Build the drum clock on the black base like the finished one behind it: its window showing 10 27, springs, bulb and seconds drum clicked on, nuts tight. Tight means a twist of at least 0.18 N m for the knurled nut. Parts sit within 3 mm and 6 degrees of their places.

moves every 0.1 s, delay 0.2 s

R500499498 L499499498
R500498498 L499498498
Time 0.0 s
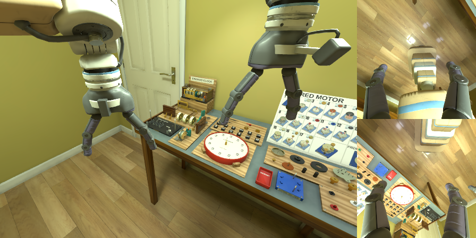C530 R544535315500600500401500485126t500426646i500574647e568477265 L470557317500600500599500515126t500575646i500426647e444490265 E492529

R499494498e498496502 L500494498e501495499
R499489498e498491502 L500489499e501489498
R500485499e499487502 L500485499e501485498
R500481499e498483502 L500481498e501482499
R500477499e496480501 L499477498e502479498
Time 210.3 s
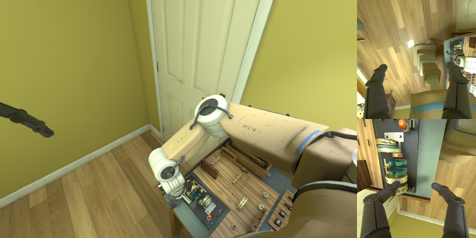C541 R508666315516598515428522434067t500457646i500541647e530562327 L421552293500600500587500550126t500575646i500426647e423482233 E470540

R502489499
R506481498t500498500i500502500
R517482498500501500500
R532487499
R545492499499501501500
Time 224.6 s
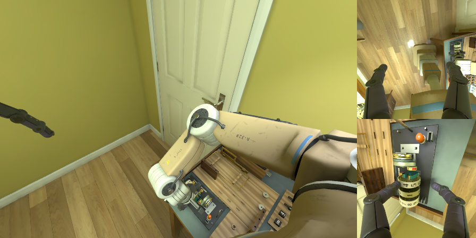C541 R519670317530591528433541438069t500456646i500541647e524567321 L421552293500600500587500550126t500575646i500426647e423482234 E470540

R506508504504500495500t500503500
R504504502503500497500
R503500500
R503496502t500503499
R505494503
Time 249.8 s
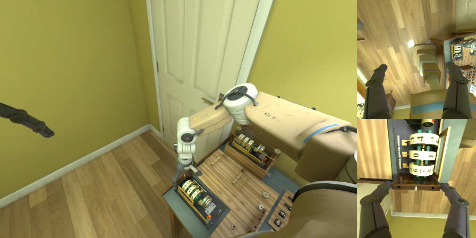C541 R511666339500600500426500433109t500436646i500561647e550558335 L421552293500600500587500550126t500575646i500426647e423482233 E470540

Rt500501500
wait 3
R501488498
R503477497
R511473492499500499500
R521477486t500498500i500503500
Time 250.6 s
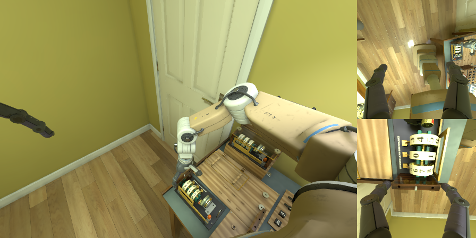C541 R511663339500600500426500432112t500435646i500564647e552555336 L421552293500600500587500550126t500575646i500426647e423482233 E470540

R534486478497500498500
R545495472496500496500t500498500e530494502
R551499469496500496500e532497500
R551499468496500496500
R550499467495500496500e539507494
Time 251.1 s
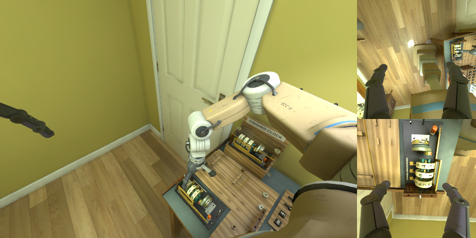C541 R531656327504600496426500432117t500433646i500567647e568550338 L421552293500600500587500550126t500575646i500426647e422482233 E470540

R551499467495500496500e542507491
R552499468495500496500e542506488
R552499467496500496500e543507484
R551499467496499496500e540505482
R550498468496499496500e540504478
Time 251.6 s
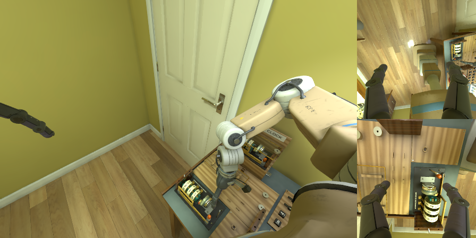C541 R556656312510599488426500432117t500433646i500567647e591554332 L421552293500600500587500550126t500575646i500426647e422482233 E470540

R545499471496500496500e537503477
R539501474497500496500
R527508482498500497500
R514513490
R505509496
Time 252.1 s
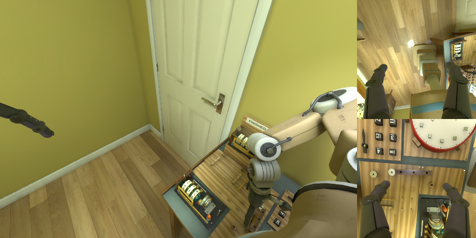C541 R580657297517597482427500432117t500433646i500567647e608555322 L421552293500600500587500550126t500575646i500426647e422482234 E470540

hold
R500499499500500500500
hold
R499500499
R499506499
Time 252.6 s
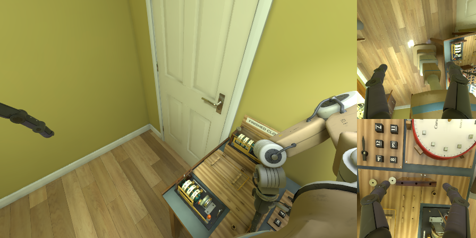C541 R583660296517597481427500432117t500433646i500567647e609556321 L421552293500600500587500550126t500575646i500426647e422482234 E470540

R499512499
R500515499
R500514499500500500500e497511499
R500508499
R499502499
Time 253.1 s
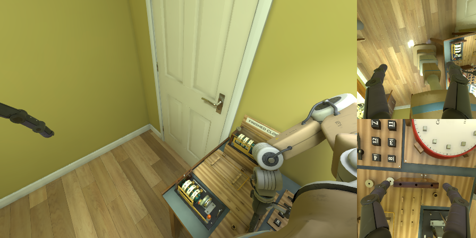C541 R583666296518597481427500432117t500433646i500567647e606560322 L421552293500600500587500550126t500575646i500426647e422482234 E470540

hold
Rt500506500i500496500
hold
Rt500505500i500496500
Ri500496500
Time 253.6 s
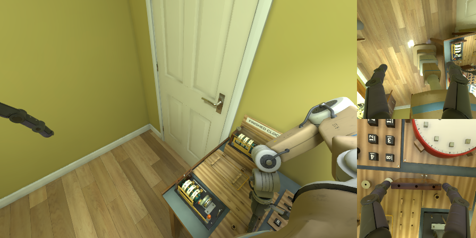C541 R582668296517597481427500432107t500439646i500562647e606561322 L421552293500600500587500550126t500575646i500426647e422482234 E470540

Rt500501500i500496500
Rt500501500i500496500
Rt500502500i500496500
Rt500503500i500496500
Rt500499500i500499500
Rt500508501i500486501
Rt500518501i500472500
Rt500525500i500464498
hold
Rt500526500i500463497
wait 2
R498490499
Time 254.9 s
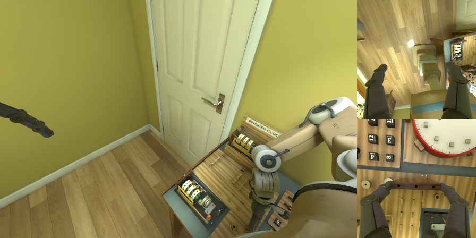C541 R582668296517597481427500432097t500442646i500556647e606561322 L421552293500600500587500550126t500575646i500426647e422482234 E470540

R493481500
R480475502
R467474504
R457470505
R454468506
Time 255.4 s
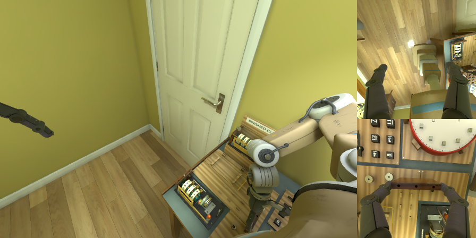C541 R572657298517597481427500432097t500442646i500556647e602559325 L420552293500600500587500550126t500575646i500426647e422482234 E470540

R453468506e453485525
R453468506499501500500e448474523
R461474505e456473516
R468481503
R480495501
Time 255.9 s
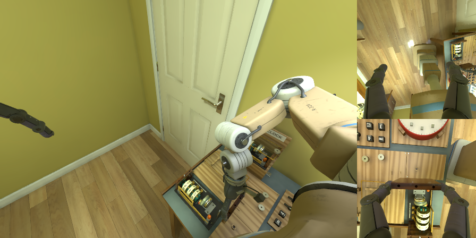C541 R549642302517597481426500432097t500442646i500556647e579550337 L421552293500600500587500550126t500575646i500426647e423482234 E470540

R490506501500500500500
R496506500
R498502499
hold
hold
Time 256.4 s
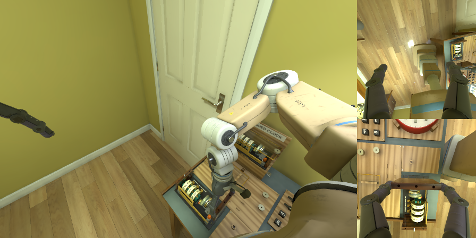C541 R545643302517597481426500433097t500442646i500556647e572550338 L421552293500600500587500550126t500575646i500426647e422482233 E470540

hold
R501499499
R501500499
R501502499
R500503498
R500504498
